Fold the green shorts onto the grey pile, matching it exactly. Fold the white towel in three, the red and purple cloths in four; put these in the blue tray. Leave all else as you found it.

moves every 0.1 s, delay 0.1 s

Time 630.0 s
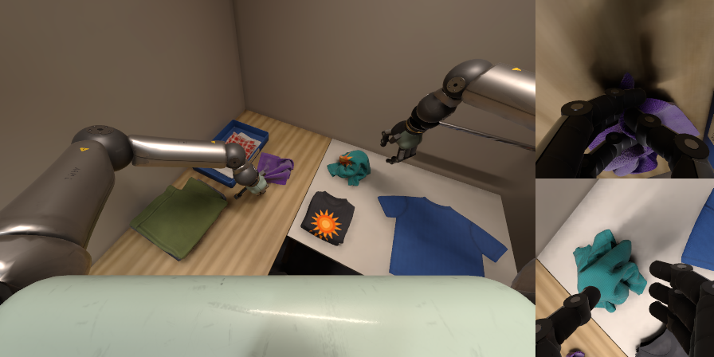C556 R614624368512596525539518410047t500467645i523532646m500532647r477532647e631541284 L491668355516591537439480576000t500508643i523509640m500490649r477510641e412569317 E500556

L514499500500503499500 B500500516
L515499499500504499500 B500500517
L516499499500504500500 B500500518
L517499499500503500500 B500500519
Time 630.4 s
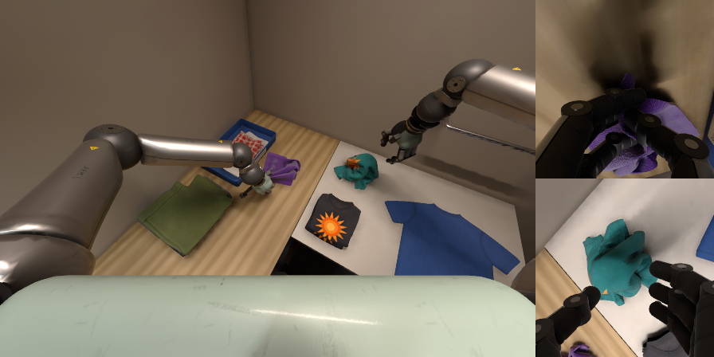C556 R614624368512596525539518410047t500467645i523532646m500532647r477532647e631540285 L498668356518592536443480580000t500508643i523509640m500490649r477510641e417570318 E500556

L519499498500504500500 B500500521
L519499499500504500500 B500500521
L519499498500504500500 B500500522
L519499497501504500500 B500500522
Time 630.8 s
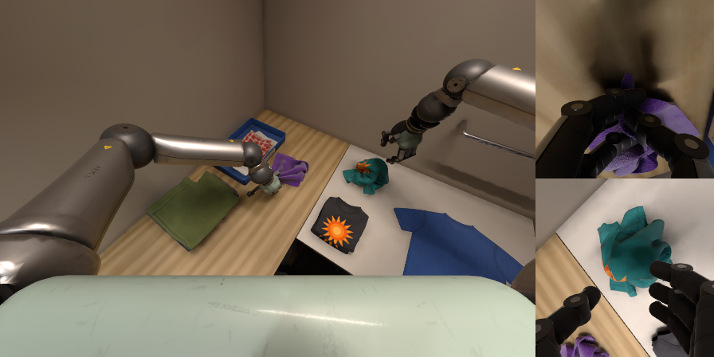C556 R614624368512596525539518410047t500467645i523532646m500532647r477532647e631540285 L506668356520592535448480583000t500508643i523509640m500490649r477510641e424571319 E500556

L520499497501505500500 B500500523
L521499497500505500500 B500500523
L522499496500505499500e520499502 B500500524
L522499496500505499500 B500500524
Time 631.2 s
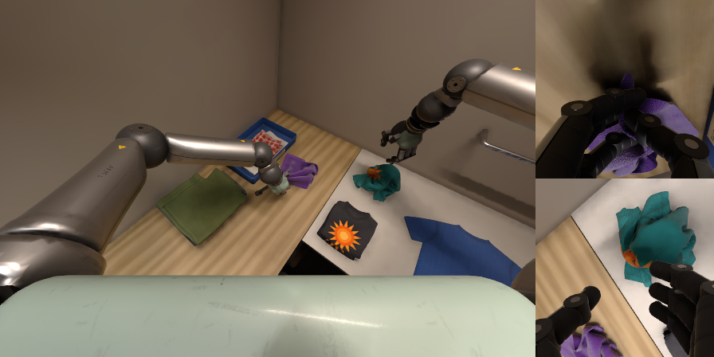C556 R614624368512596525539518410047t500467645i523532646m500532647r477532647e630540285 L516668355522592533454480586000t500508643i523509640m500490649r477510641e431571320 E500556

L521499496500505500500 B500500524
L522499495500505500500 B500500525
L522498494500505500500 B500500525
L521499494500505500500 B500500525
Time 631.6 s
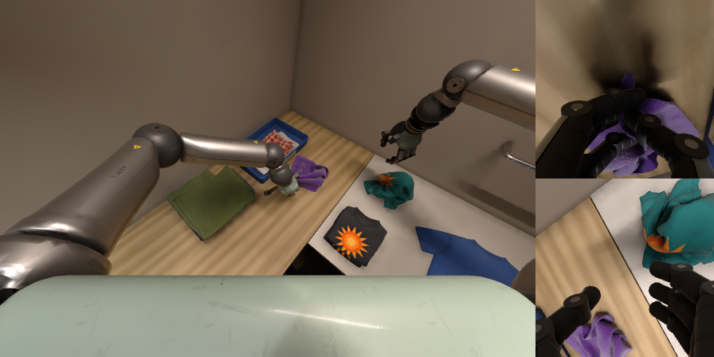C556 R614624368512596525539518410047t500467645i523532646m500532647r477532647e630540285 L525668353525592531461480590000t500508643i523509640m500490649r477510641e439572321 E500556

L521499494501504500500 B500500525
L521499493501504499500 B500500525
L521498493500505499500 B500500524
L521498493500505500500 B500500524
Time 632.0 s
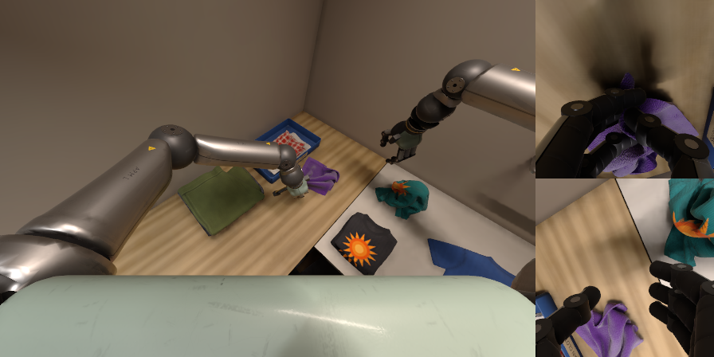C556 R614624368512596525539518410047t500467645i523532646m500532647r477532647e630540285 L535668351528591530467480592000t500508643i523509640m500490649r477510641e447572320 E500556

L520499493500505500500 B500500523
L519499492500504500500 B500500523
L518499492500504500500 B500500522
L518499492500504500500 B500500522
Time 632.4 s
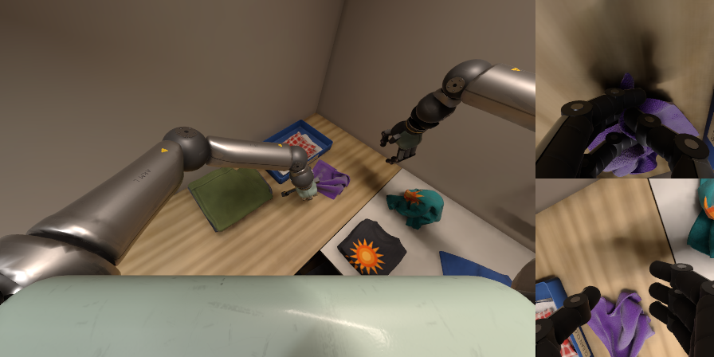C556 R614624368512596525539518410047t500467645i523532646m500532647r477532647e630540285 L544668348529592527474480594000t500508643i523509640m500490649r477510641e454573319 E500556

L517499492501504500500 B500500521
L516499492501504500500 B500500520
L516499492500504499500 B500500519
L514499492500504499500 B500500518
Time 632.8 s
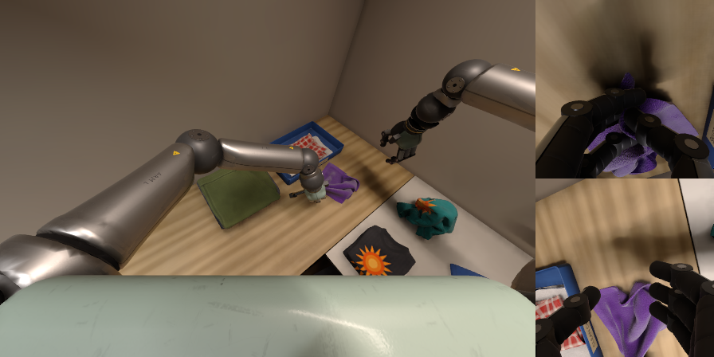C556 R614624368512596525539518410047t500467645i523532646m500532647r477532647e630540285 L552668345531592526480480596000t500508643i523509640m500490649r477510641e461573318 E500556

L513499492500504500500e515496497 B500500517
L512499493500503500500e516498496 B500500516
L512498493500503500500 B500500515
L511498493 B500500514
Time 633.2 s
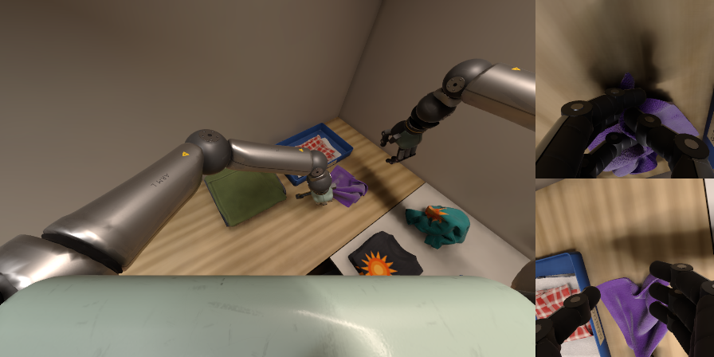C556 R614624368512596525539518410047t500467645i523532646m500532647r477532647e630540285 L558668342532592524485480597000t500508643i523509640m500490649r477510641e466572316 E500556

L509499493500502500500 B500500513
L508499494500502500500 B500500512
L507499495501502500500 B500500510
L506499495501502500500 B500500509
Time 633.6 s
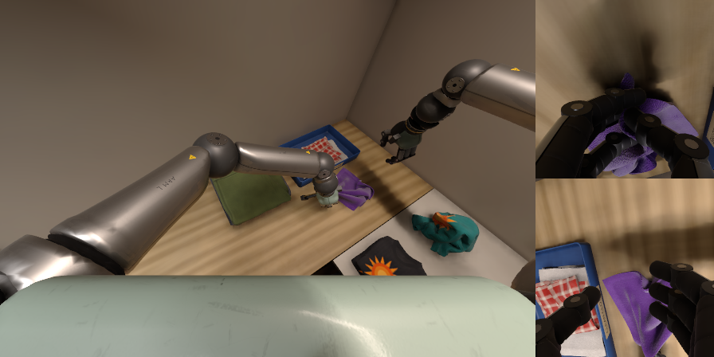C556 R614624368512596525539518410047t500467645i523532646m500532647r477532647e630540284 L563668340533592523488480597000t500508643i523509640m500490649r477510641e470573315 E500556

L505499495 B500500507
L503499496500501500500 B500500506
L502499498 B500500505
L501499499
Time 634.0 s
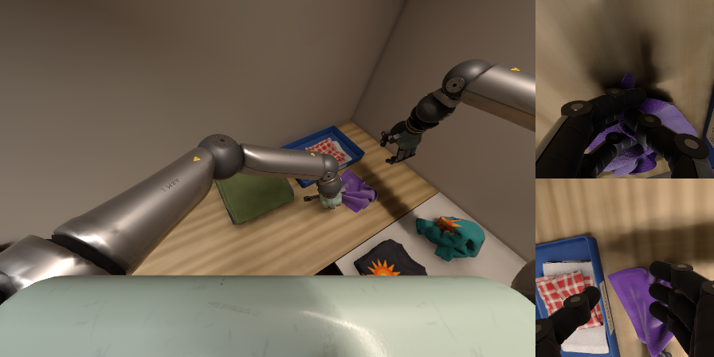C556 R614624368512596525539518410047t500467645i523532646m500532647r477532647e631540284 L565668338533592522490480597000t500508643i523509640m500490649r477510641e472573314 E500556

L500499498 B500500501
hold
hold
hold
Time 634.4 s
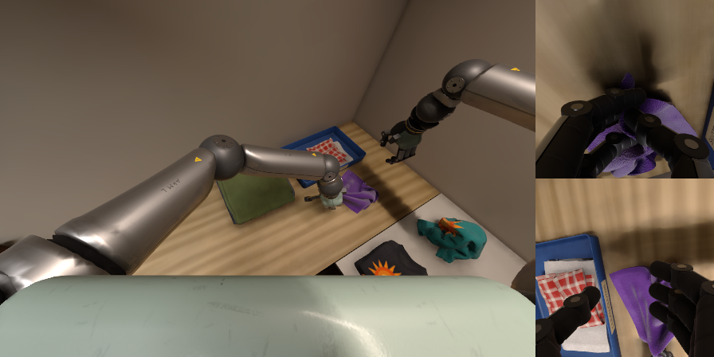C556 R614624368512596525539518410047t500467645i523532646m500532647r477532647e631540284 L566668338533592522490480597000t500508643i523509640m500490649r477510641e472573314 E500556

R496503500500507502500t500501500
R494508501500514503500t500505499i500498500m500498500r500498500
R493511501499517504500t500501500i500499500m500499500r500499500
R493511501499517504500t500502500i500499500m500499500r500499500
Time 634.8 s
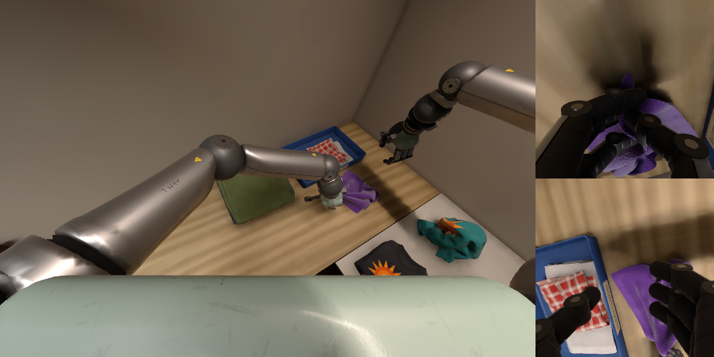C556 R612627369512597523526519405045t500469645i523532646m500531647r477531647e629542287 L566668338533592522490480597000t500508643i523509640m500490649r477510641e472573314 E500556

R493510501500517504500t500499500i500499500
R493510501500517504500
R493509501500516504500
R493510501500516504500
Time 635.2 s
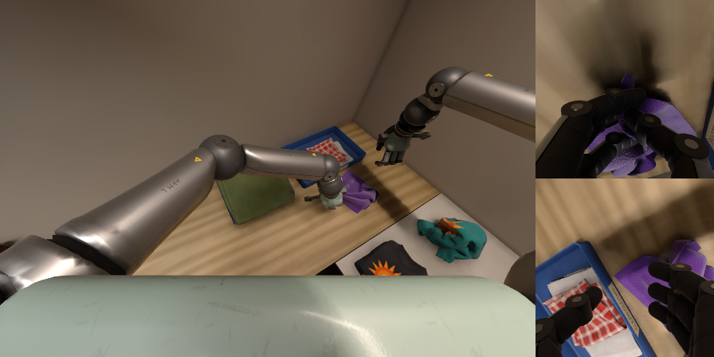C556 R610632370511598519500519402045t500468645i523531646m500531647r477531647e626544290 L566668338533592522490480597000t500508643i523509640m500490649r477510641e472573314 E500556

R493510501500517504500
R493510501499517504500
R494510501499516504500
R493510501500516504500
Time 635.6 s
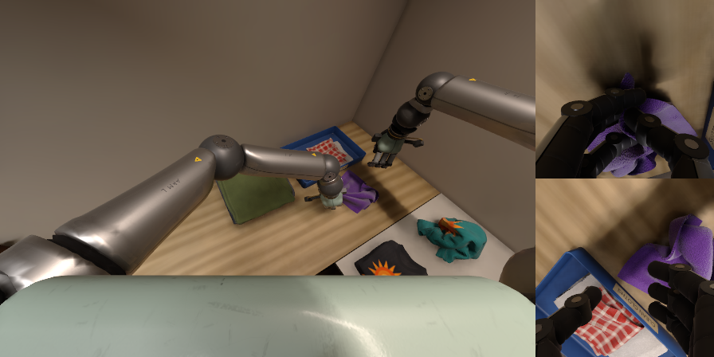C556 R607637371509598515474517405045t500468645i523531646m500531647r477531647e624547294 L566668338533592522490480597000t500508643i523509640m500490649r477510641e473573314 E500556

R493509501500517504500
R493510500500517504500
R493510500500517504500
R494511501499516504500
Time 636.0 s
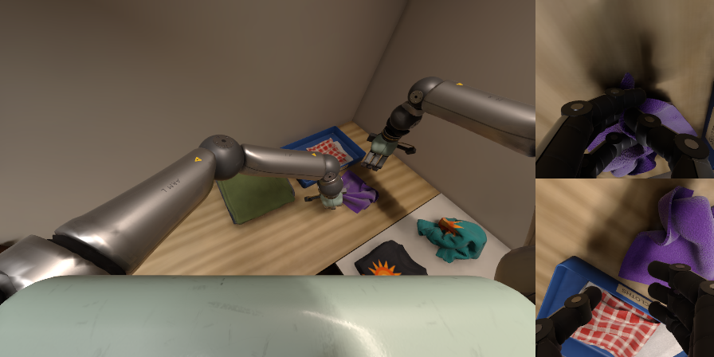C556 R604642371506599512450514415045t500468645i523531646m500531647r477531647e622551296 L566668338533592522490480597000t500508643i523509640m500490649r477510641e473573314 E500556

R494513502498515503500e489507510
R493516501497514503500e487507512
R493516502497514502500
R492517502497514502500
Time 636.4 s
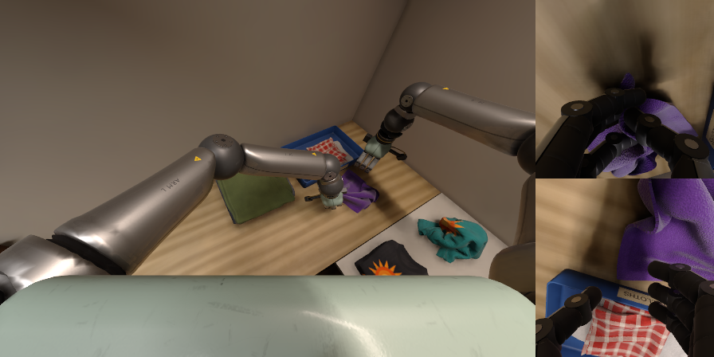C556 R602648372503600508431508428045t500468645i523531646m500531647r477531647e617553301 L566667338533592522490480597000t500508643i523509640m500490649r477510641e472572314 E500556

R493517501497513503500
R493517501497513503500
R493518502496514502500
R493517502497513502500
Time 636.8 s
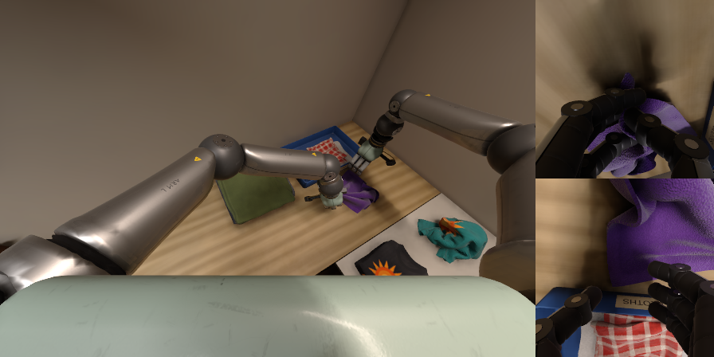C556 R599656374501600502418501443045t500468645i523531646m500531647r477531647e611559306 L566668338533592522490480597000t500508643i523509640m500490649r477510641e472573314 E500556

R495516500498508502500
R498515499499504502500
R499514499
R499514498500501501500
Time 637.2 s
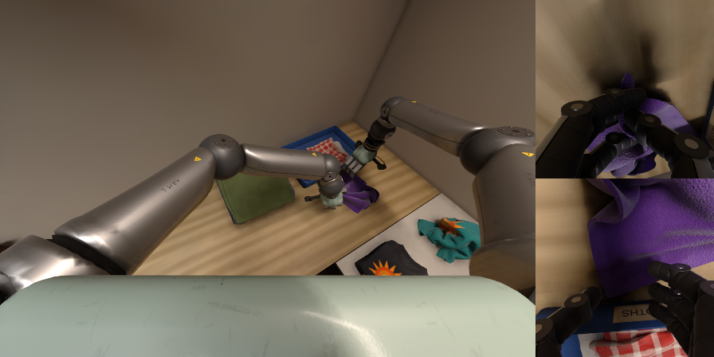C556 R598664374497600499412497453045t500468645i523531646m500531647r477531647e607563308 L566668338533592522490480597000t500508643i523509640m500490649r477510641e473573314 E500556

R498511498
R499508499
R499507499
R499507498
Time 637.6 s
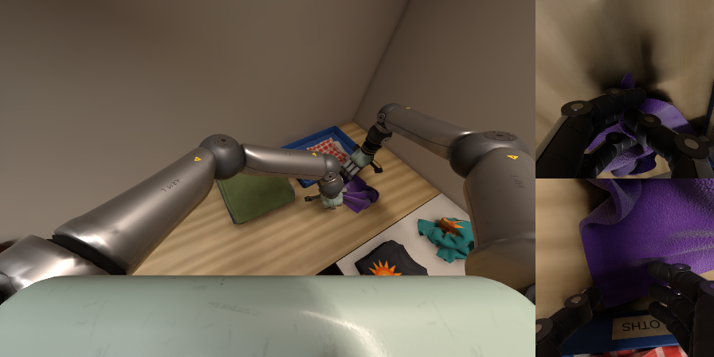C556 R598669374496600498412496454045t500468645i523531646m500531647r477531647e605566308 L566668338533592522490480597000t500508643i523509640m500490649r477510641e473573314 E500556

hold
R499500499500500500500
hold
hold
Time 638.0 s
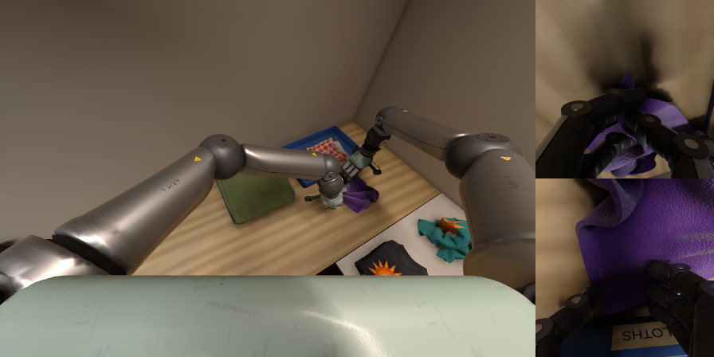C556 R597671374496600498412496454045t500468645i523531646m500531647r477531647e604567309 L566668338533592522490480597000t500508643i523509640m500490649r477510641e473573314 E500556

hold
R499500498
R499501498
R499502498
R499502498
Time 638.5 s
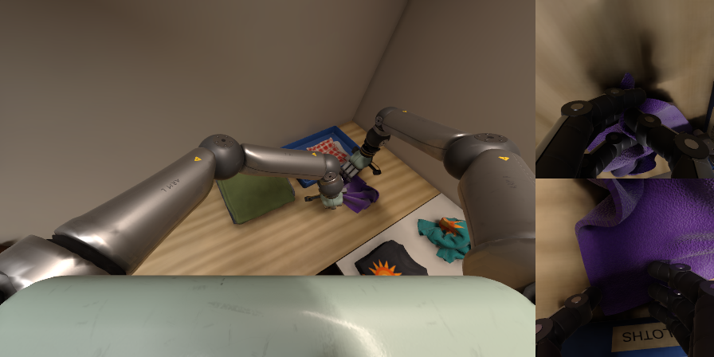C556 R597671374496600498412496454045t500468645i523531646m500531647r477531647e604567309 L566668338533592522490480597000t500508643i523509640m500490649r477510641e473573314 E500556

R499502498
R499502498
R499502498
R499502498
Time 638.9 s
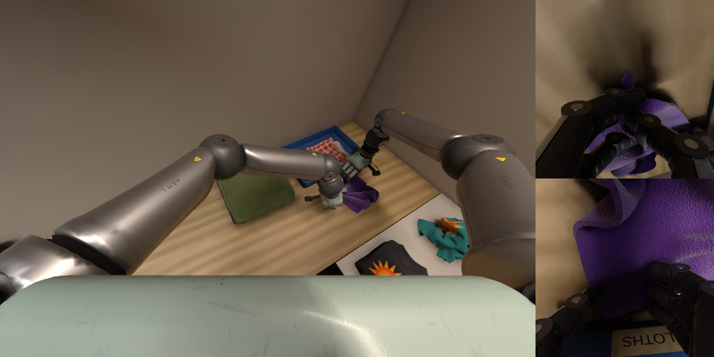C556 R598673374496600498412496454045t500468645i523531646m500531647r477531647e603568309 L566668338533592522490480597000t500508643i523509640m500490649r477510641e473573314 E500556

hold
Rt500500501
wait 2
Rt500503500i500497500m500497500r500497500
Rt500505500i500495500m500495500r500495500
hold
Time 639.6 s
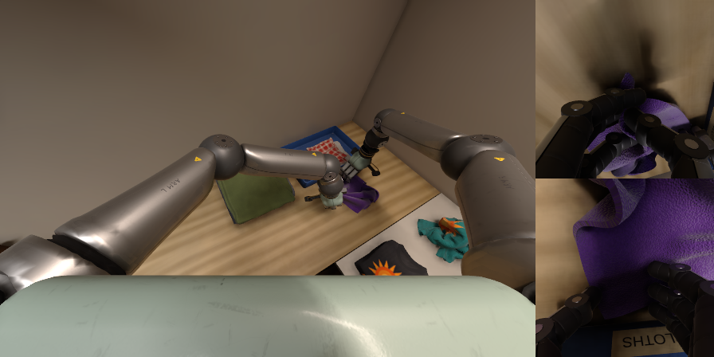C556 R598673375497600499411497454043t500469645i523530646m500530647r477530647e603568309 L566668338533592522490480597000t500508643i523509640m500490649r477510641e473573314 E500556

Rt500505500i500495500m500495500r500495500
Rt500505500i500495500m500495500r500495500
Rt500505500i500495500m500495500r500495500
Rt500505500i500495500m500495500r500495500
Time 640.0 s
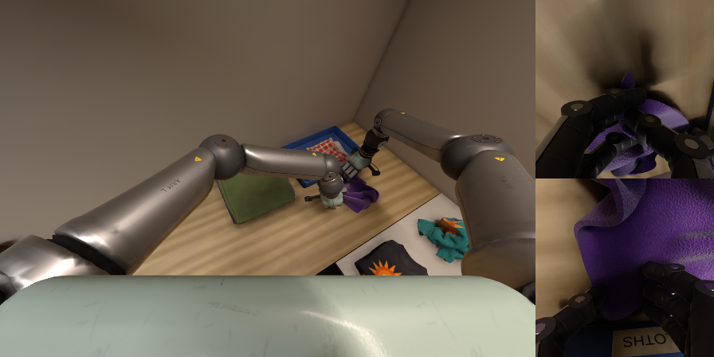C556 R598673375497600499411497454034t500472645i523525647m500524647r477524647e603568309 L566668338533592522490480597000t500508643i523509640m500490649r477510641e473573314 E500556

Rt500505500i500495500m500495500r500495500
Rt500505500i500495500m500495500r500495500
Ri500495500m500495500r500495500
Rt500504500i500494500m500495500r500495500
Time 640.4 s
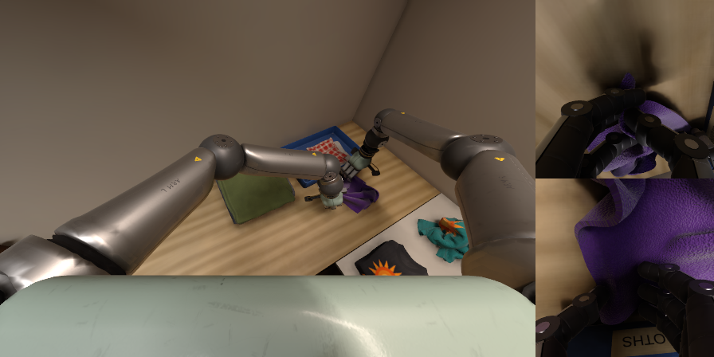C556 R598673374497600499412496454025t500477645i523521647m500520647r477519647e603568309 L566668338533592522490480597000t500508643i523509640m500490649r477510641e473573314 E500556

Rt500504501i500494500m500495500r500495500
Rt500504500i500493499m500494500r500495500
R500502498t500505500i500493499m500494500r500495500
Rt500505500i500493499m500494500r500494500
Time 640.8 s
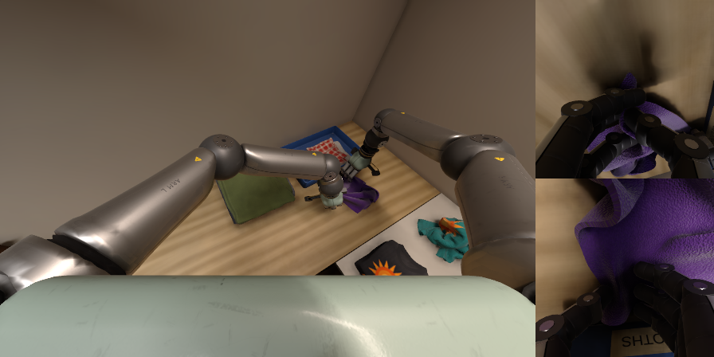C556 R597673374496600498412496454018t500480645i523517647m500516647r477514647e603568309 L566668338533592522490480597000t500508643i523509640m500490649r477510641e473573314 E500556

Rt500505500i500494499m500493499r500494499
Rt500505500i500494500m500493499r500494500
R500502498t500505500i500494500m500493499r500494500
Rt500505500i500495500m500498499r500495500
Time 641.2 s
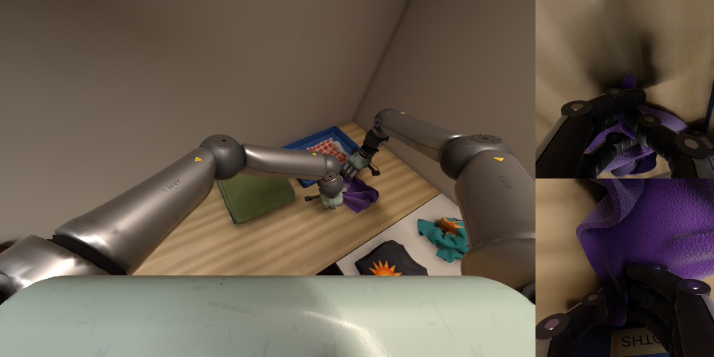C556 R597673374496600498412496453009t500485645i523511647m500512648r477508647e603568309 L566668338533592522490480597000t500508643i523509640m500490649r477510641e473573314 E500556

Rt500505500i500493499r500494499
Rt500505500i500493499r500493499
R500501498t500505500i500493499
Rt500499500i500493499
